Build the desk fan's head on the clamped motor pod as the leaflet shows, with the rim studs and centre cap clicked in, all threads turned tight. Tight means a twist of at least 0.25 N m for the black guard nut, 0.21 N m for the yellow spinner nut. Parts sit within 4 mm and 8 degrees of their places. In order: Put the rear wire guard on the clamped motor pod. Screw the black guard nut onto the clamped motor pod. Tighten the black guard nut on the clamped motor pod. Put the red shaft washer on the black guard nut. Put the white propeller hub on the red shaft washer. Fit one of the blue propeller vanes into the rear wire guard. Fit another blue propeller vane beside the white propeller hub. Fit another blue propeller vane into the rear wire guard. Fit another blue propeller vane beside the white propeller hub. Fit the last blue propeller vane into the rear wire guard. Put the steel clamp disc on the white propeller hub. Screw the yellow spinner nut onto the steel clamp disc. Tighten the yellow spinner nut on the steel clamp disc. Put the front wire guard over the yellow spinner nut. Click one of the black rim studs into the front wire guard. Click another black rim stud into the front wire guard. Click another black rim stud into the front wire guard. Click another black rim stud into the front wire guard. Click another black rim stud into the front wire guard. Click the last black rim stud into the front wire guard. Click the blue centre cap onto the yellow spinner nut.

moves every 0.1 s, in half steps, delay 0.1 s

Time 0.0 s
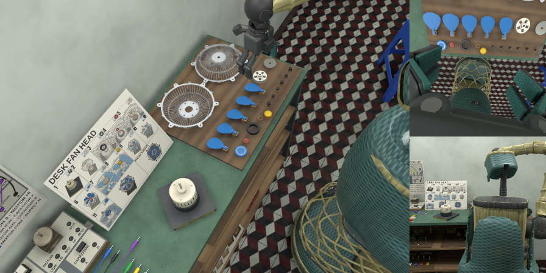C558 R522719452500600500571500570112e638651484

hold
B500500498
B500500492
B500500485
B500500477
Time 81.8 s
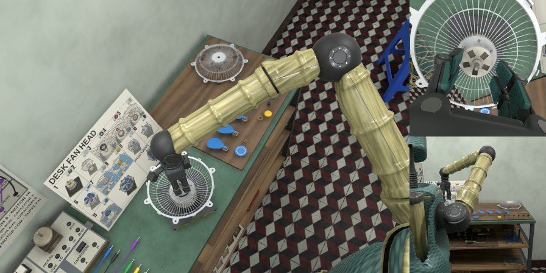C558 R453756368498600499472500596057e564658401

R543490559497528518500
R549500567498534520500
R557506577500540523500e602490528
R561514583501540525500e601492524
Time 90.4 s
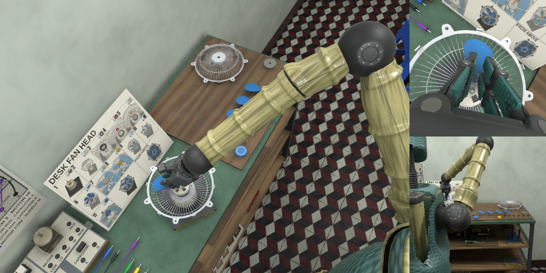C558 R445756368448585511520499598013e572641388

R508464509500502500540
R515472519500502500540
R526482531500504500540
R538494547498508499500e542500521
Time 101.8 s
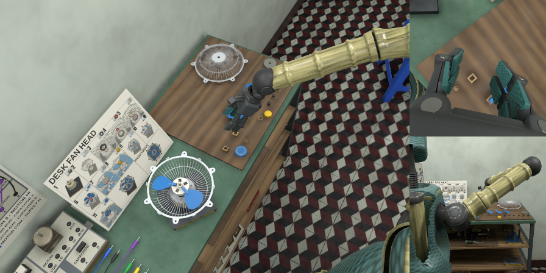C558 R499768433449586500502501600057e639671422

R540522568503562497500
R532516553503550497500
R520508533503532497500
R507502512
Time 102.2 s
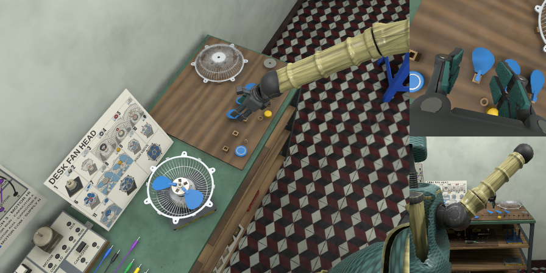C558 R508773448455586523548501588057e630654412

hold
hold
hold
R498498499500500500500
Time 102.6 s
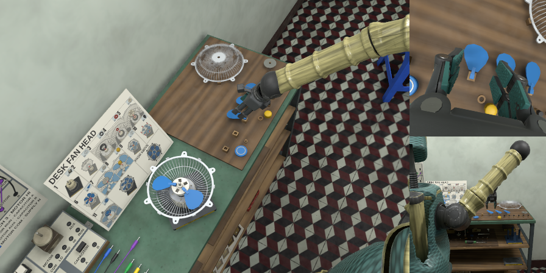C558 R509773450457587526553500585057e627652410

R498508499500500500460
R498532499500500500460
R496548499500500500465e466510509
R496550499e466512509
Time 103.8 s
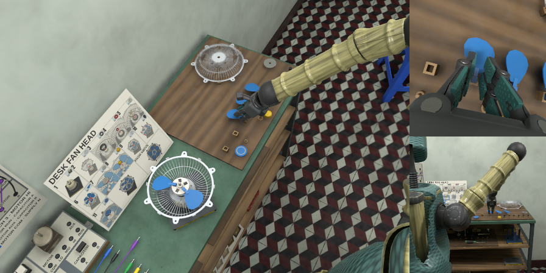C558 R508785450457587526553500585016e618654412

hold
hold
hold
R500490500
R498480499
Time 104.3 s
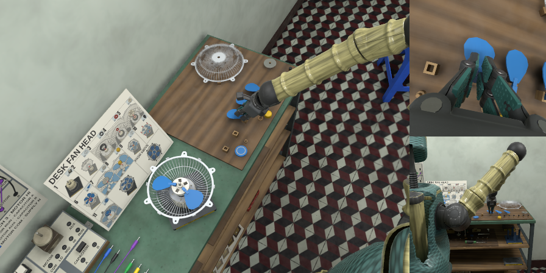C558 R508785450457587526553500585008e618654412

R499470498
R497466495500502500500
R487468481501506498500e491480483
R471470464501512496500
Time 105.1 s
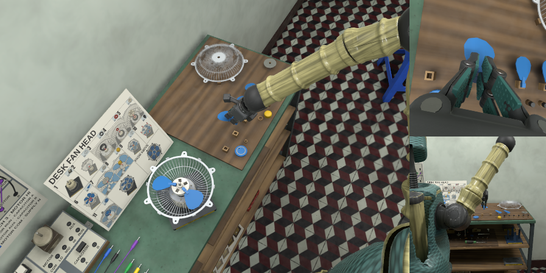C558 R499772438464588532564498577008e607641401

R438458421498528493500
R438458421497526495500
R436458421498526493500e428476441
R436458421496528493500e432484447
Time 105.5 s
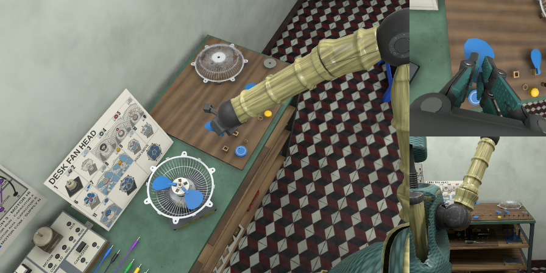C558 R484762419478590538580494559008e589633385

R437460423495528494500e434488447
R438460421497526495500e436492448
R436460419495526494500e436496448
R438462421495528494500e436500448
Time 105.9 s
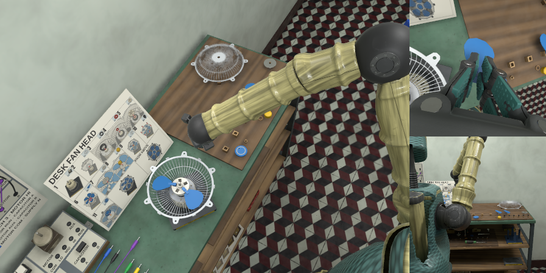C558 R470753402491592539591491542008e574630373

R437468423495528494500e434506449
R438476421495526494500e431512451
R439488424495526494500e430518454
R445502432495524494500e433522459
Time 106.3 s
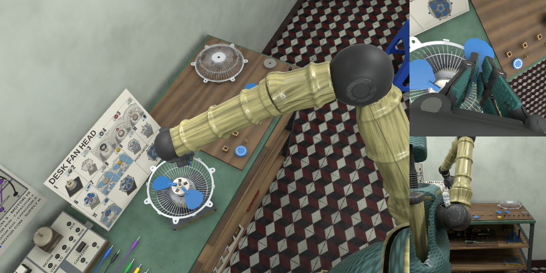C558 R458747387502593537596489524008e560631362

R464522454497516497500e447522474
R481536473498508499500e464520489
R493526490
hold
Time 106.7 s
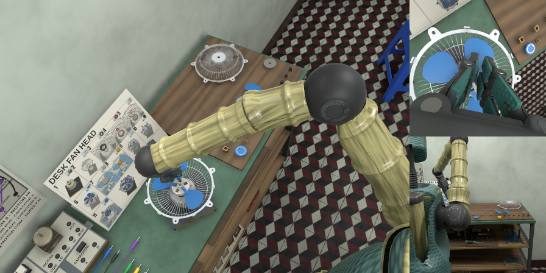C558 R450752375509594534598486512008e548635355

hold
R502500501
hold
hold
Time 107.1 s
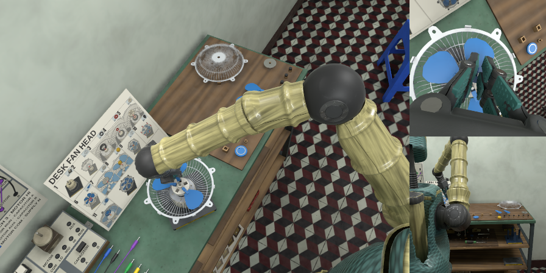C558 R450752375509594534598487512008e547636355

R501502498502502501500
R501506498506502500500
R502508499508500500500
R502510499508500500500
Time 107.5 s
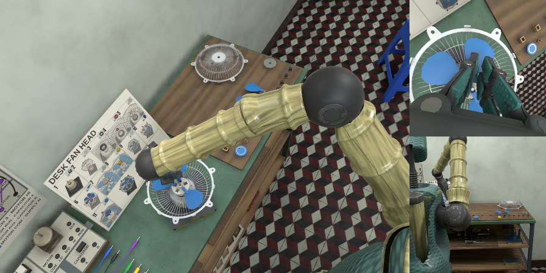C558 R450753375509593536598486511008e546636354

R502510499506500500500
R498510499504500501500
R498506501503494503500
R498502501505488506500
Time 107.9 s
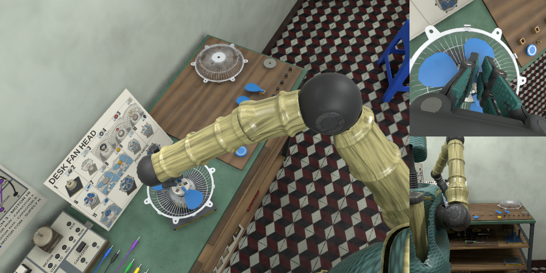C558 R450755375508591540599487511008e545635350

R502502499510490509500
R504502495515498513500
R504504493516502515500e499482446
R506506493514504515500e500486458
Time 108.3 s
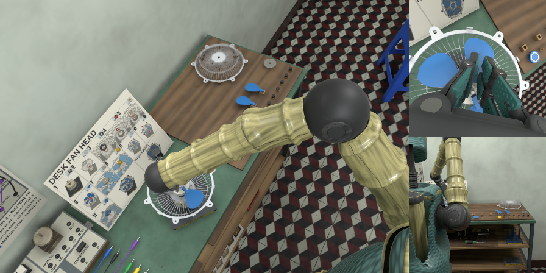C558 R450756375499588548599493514008e546632344

R506508495513504512500e497494474
R503508497510504509500e496498484
R501506496507504504500e496500491
hold
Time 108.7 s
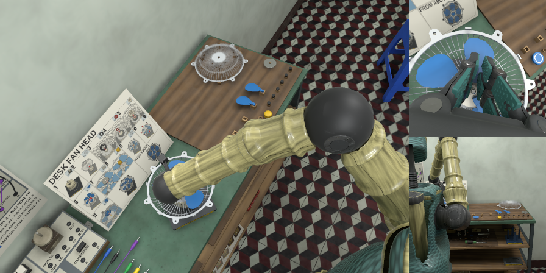C558 R451758374494583555599500511008e545631337

R500500500500500500500
hold
hold
hold
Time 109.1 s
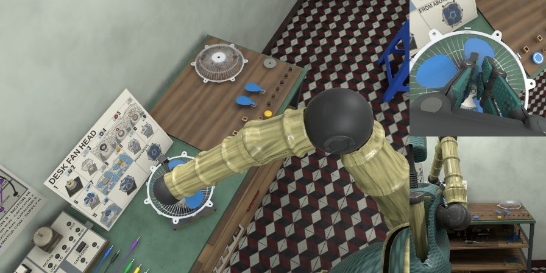C558 R451758374494583556599500511008e545631337

R501500498500500500510e502502513
R501500498500500500504e503502518
hold
R500490500
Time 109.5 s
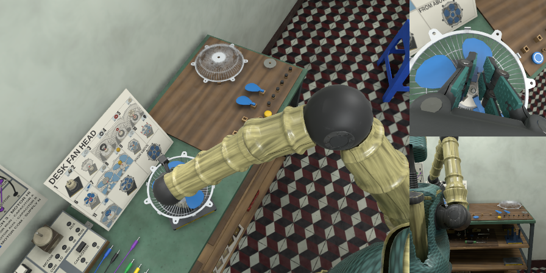C558 R451758374494583556599500511012e545631339

R498478499
R501468502
R506466508500498500540
R519474522500494500540e533486522
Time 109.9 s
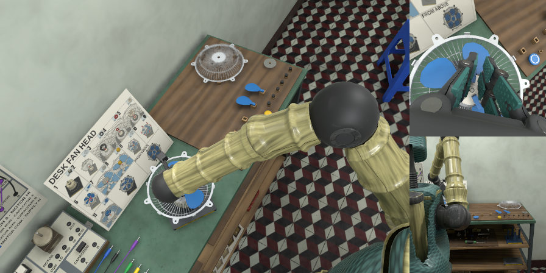C558 R451753375494583556599500511013e548629339

R533488543498488499540e543486540
R545498565498482499527e554484551
R557502577498478499500e564484558
R562504581498478499500e569488564
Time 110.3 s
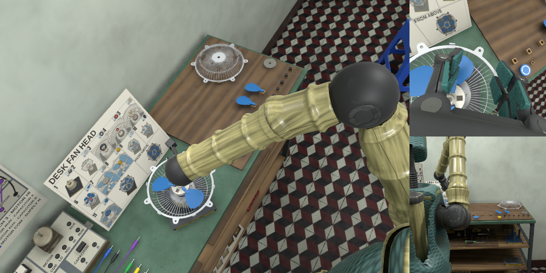C558 R459750385488583554598500522058e557626347

R561508583498478499500e571492565
R561516583498476499500e568498566
R559520582498476499500e564504565
R561524583500478500500e564508567
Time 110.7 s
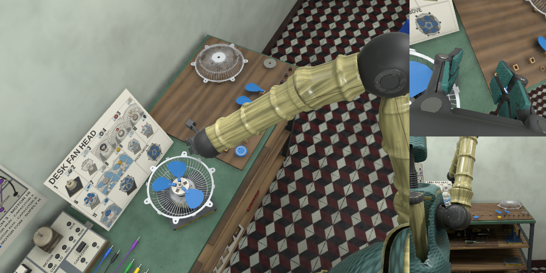C558 R473753403479584550592500539058e572624361

R562526581501478498500e565514569
R560526580499478498500
R560526580498478499500
R560526580498478499500e573526570
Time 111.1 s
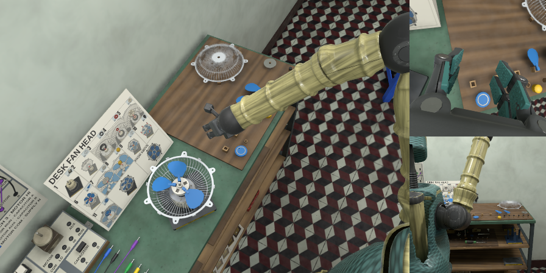C558 R486759421471585544584500554058e586627376

R560526578499478498500e580534574
R560526580499478498500e584540570
R561526583498478499500e588546570
R560526580500478500500e590552568
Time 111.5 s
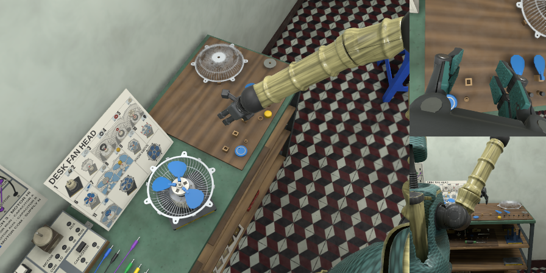C558 R497764437466586539575500566058e604634392

R562528579501478498500e596562570
R560528578499478498500e601572567
R560526580499478498500e602580563
R553524568499482498500e589576551
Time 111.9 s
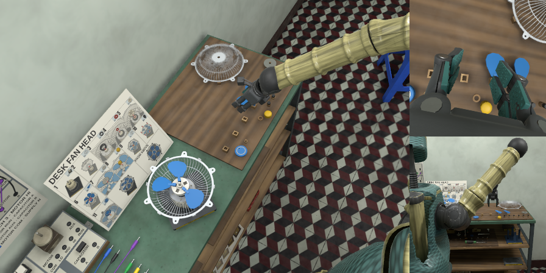C558 R511770456460586530561500580058e625648407

R539518551500486500500
R523508530500490500500
R508500509
R500498500
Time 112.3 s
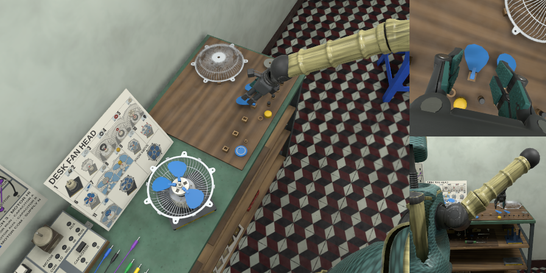C558 R519773466457587526553501585058e641662416

hold
R498500499500500500460
R498514499500500500460
R496536499502502501461
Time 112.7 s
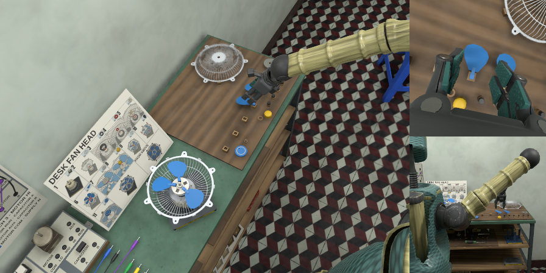C558 R519773466457587526552501585056e641662416

R494548498e467502507
R494546498e472508511
R501534498
R502514499
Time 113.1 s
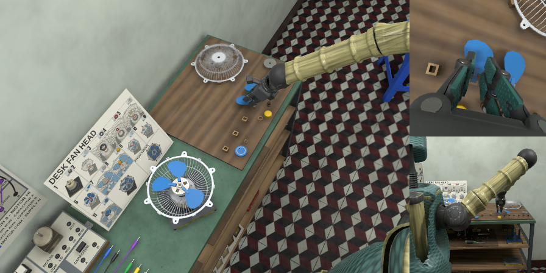C558 R518784466457586527553500585018e635663418

R499502498
hold
hold
R500500500501500498483
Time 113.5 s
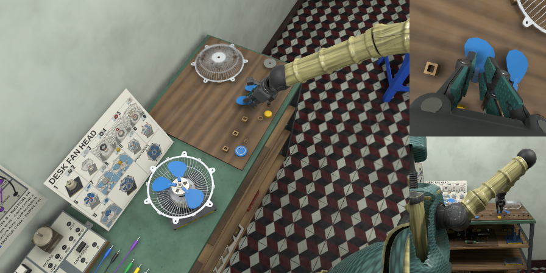C558 R518785466457586527553500585017e633663418

hold
R499498498500500500500
hold
hold
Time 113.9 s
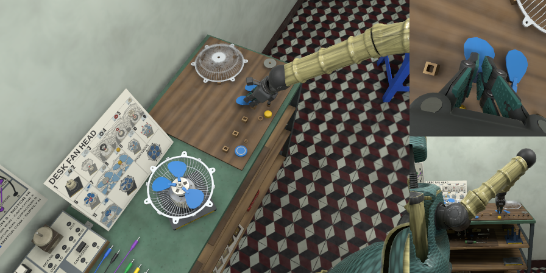C558 R518785466458587527553500585008e633663418

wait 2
R500496500
R500488500
R501480498
R499474498
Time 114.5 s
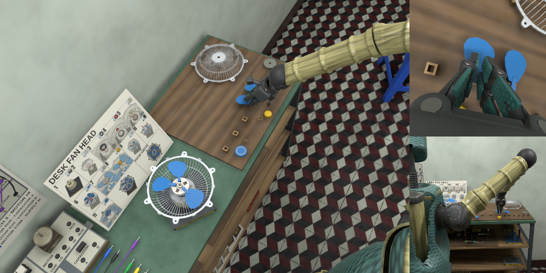C558 R518783466458587527553500585008e634663418

R496470493500498500500
R484472477501490498500e515504500
R473476459501482496500
R461472441499474496500
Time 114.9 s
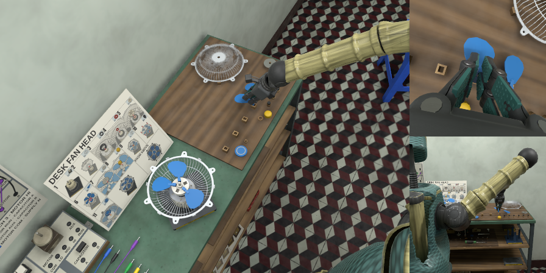C558 R516777463457587525549499587008e637662417

R451466427499470496500e499506504
R448466420501468496500e494506505
R448466420501466496500
R450466423501466496500
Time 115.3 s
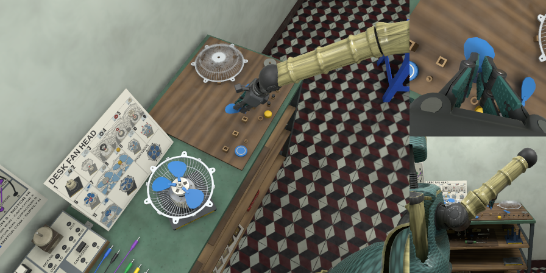C558 R506770447456588516528497596008e635662417

R450464423501466496500e479506506
R448464420501466496500e477506508
R448466422501466496500e471504506
R448466422501468496500e466500502
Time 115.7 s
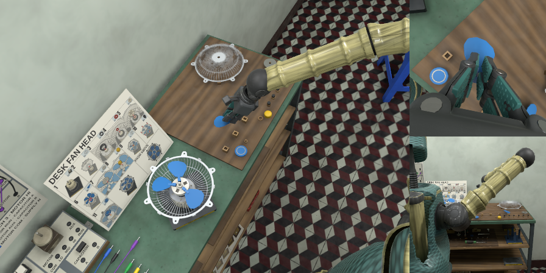C558 R495763430456590506503494600008e631662418

R448466422501468498500
R448464422501466498500
R450466423503466497500
R450468423503466497500e452500500
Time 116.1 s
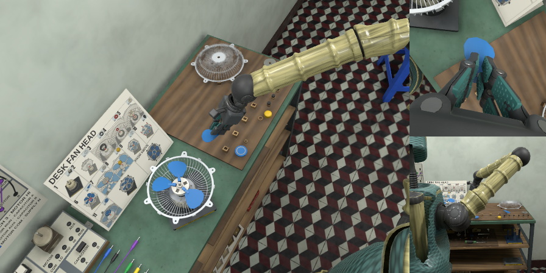C558 R485756415457590498481493598008e622661418

R448468422502468499500e451504502
R449472425502468499500e448502499
R450478423502468499500e443500496
R450484423504468499500e439502495
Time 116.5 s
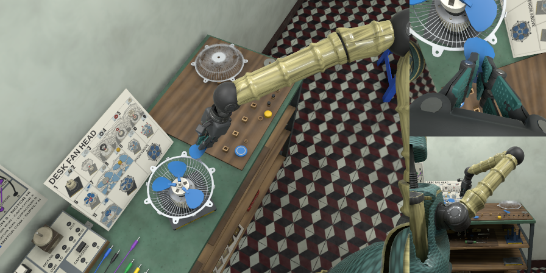C558 R473749396462592490454491588008e611660417

R448490422504466499500
R449494425504466499500
R450498423502468499500
R448498420504468501500e430512490
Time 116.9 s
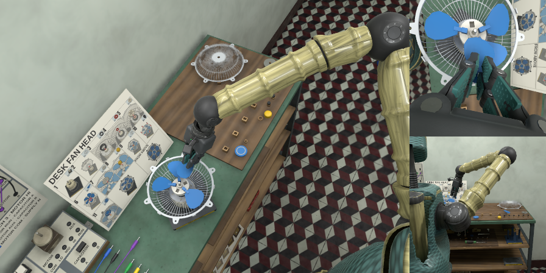C558 R462747379466593484433489574008e596660415

R450498423504468501500e432516490
R452500428504468501500e431516488
R458506436504472501500e437514488
R470522454502480501500
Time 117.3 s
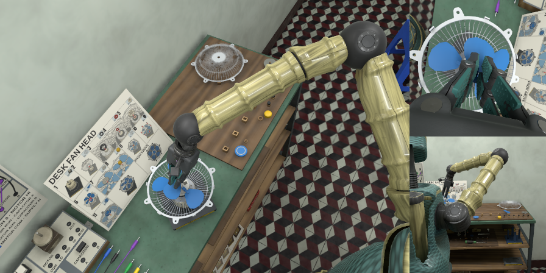C558 R451747363471593479418487555008e581663412

R483534474500488500500
R495528490
hold
hold
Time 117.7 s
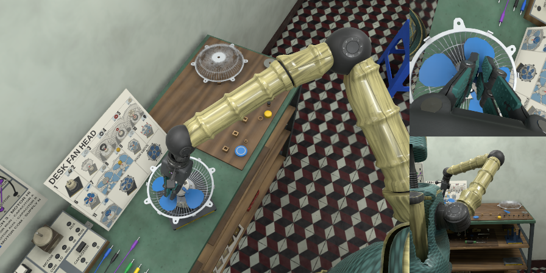C558 R448753358473594477414487549008e573666411

hold
hold
R500504500500496500500
R502508499499494502500
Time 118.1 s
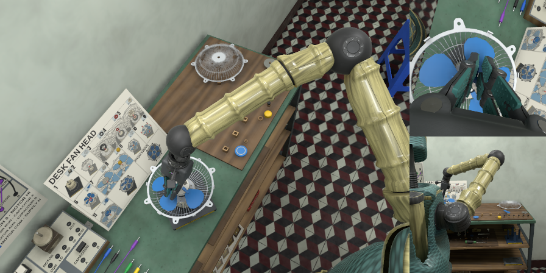C558 R448753358473593477414486548008e573666411

R504510499499494502500
R504510499498496501500
R502510499496496501500
R501506498494490500500
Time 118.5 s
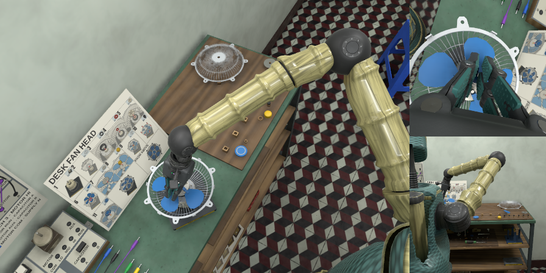C558 R449755358472593475412486545008e573668413

R501504498490488497500
R499502502485494495500
R498504506480502496500
R496506507478508498500
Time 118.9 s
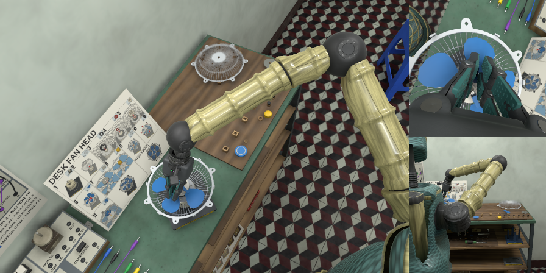C558 R449755358476591466409491541008e573674417

R496508505480510498500
R496508505484510497500
R497508503490508499500
R498506501494506500500
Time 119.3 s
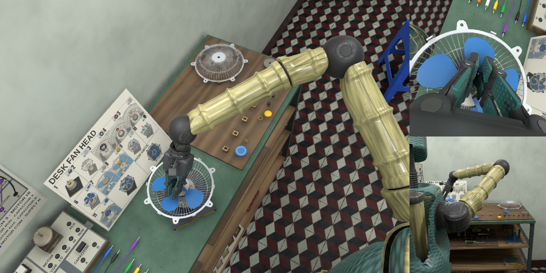C558 R448757359475586455412499548008e575682421

hold
hold
R501500498
R501500498500500500510e501506502
